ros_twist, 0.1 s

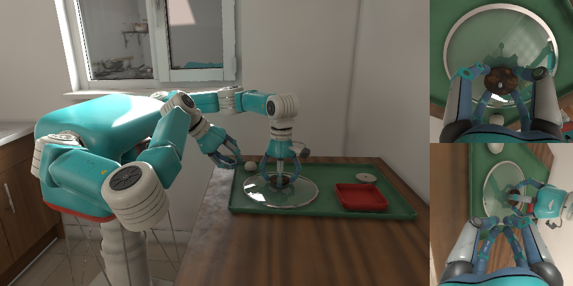R 457 -54 111, 59 32 -74, 77 -49 40, 13, tips 0 -14 123, 13 0 123, 0 13 123, -13 0 123. L 574 13 39, 0 1 -100, 9 -100 -1, 51, tips 0 32 122, 33 0 123, 0 -33 123, -32 0 123. Base. Camera 640 -792 433, -29 90 -33, 95 30 -4

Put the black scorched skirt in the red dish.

right_twist: {linear: {x: 0.000, y: 0.000, z: 0.000}, angular: {x: 0.00, y: 0.00, z: 0.00}}
right_gripper: {position: 0.013}
right_thumb: {thumb_x: 0.000, thumb_y: 0.000, thumb_z: 0.000}
right_index: {index_x: 0.000, index_y: 0.000, index_z: 0.000}
right_middle: {middle_x: 0.000, middle_y: 0.000, middle_z: 0.000}
right_ring: {ring_x: 0.000, ring_y: 0.000, ring_z: 0.000}
left_twist: {linear: {x: -0.003, y: -0.002, z: 0.025}, angular: {x: 0.00, y: 0.00, z: 0.00}}
left_gripper: {position: 0.036}
left_thumb: {thumb_x: 0.000, thumb_y: 0.000, thumb_z: 0.000}
left_index: {index_x: 0.000, index_y: 0.000, index_z: 0.000}
left_middle: {middle_x: 0.000, middle_y: 0.000, middle_z: 0.000}
left_ring: {ring_x: 0.000, ring_y: 0.000, ring_z: 0.000}
cmd_vel: {linear: {x: 0.000, y: 0.000}, angular: {z: 0.00}}
